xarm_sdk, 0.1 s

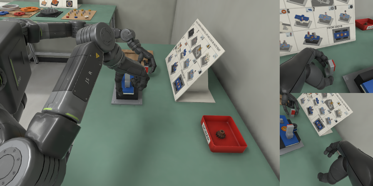R 482 -209 187, 0 0 -100, 96 28 0, 56, tips 15 12 125, 24 82 125, 6 82 125, -10 40 66, -21 39 59. L 642 132 33, -13 -56 -82, -97 23 0, 35, tips 15 -22 124, 23 -72 125, 6 -72 125, -10 -40 66, -21 -39 60. Base. Camera 378 -688 557, 22 76 -62, 97 -24 4
right.set_servo_cartesian([481.8, -209.0, 187.1, 180.0, -0.2, 106.0])
right.set_gripper_position(491)
right.move_thumb(14.7, 11.5, 124.6)
right.move_index(23.9, 82.2, 125.3)
right.move_middle(5.9, 81.8, 125.1)
right.move_ring(-10.0, 40.3, 65.7)
right.move_little(-21.2, 39.4, 59.2)
left.set_servo_cartesian([641.9, 131.6, 33.2, -179.9, -35.1, -103.6])
left.set_gripper_position(311)
left.move_thumb(14.8, -21.6, 124.0)
left.move_index(23.2, -71.6, 125.3)
left.move_middle(6.0, -71.9, 125.4)
left.move_ring(-10.1, -40.3, 65.9)
left.move_little(-21.0, -39.4, 59.6)
base.move(0.0, 0.0, 0.0)

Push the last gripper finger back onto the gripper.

right.set_servo_cartesian([481.9, -209.1, 187.1, 180.0, -0.2, 106.0])
right.set_gripper_position(493)
right.move_thumb(14.6, 11.5, 124.5)
right.move_index(23.8, 82.6, 125.2)
right.move_middle(5.8, 81.9, 125.1)
right.move_ring(-10.0, 40.2, 65.7)
right.move_little(-20.9, 39.5, 59.3)
left.set_servo_cartesian([642.0, 131.8, 22.0, -179.8, -35.0, -103.6])
left.move_thumb(14.9, -21.7, 124.0)
left.move_index(23.2, -71.8, 125.3)
left.move_middle(6.0, -71.9, 125.5)
left.move_ring(-10.2, -41.1, 66.0)
left.move_little(-20.7, -39.4, 59.7)
base.move(-0.2, -0.1, 0.0)
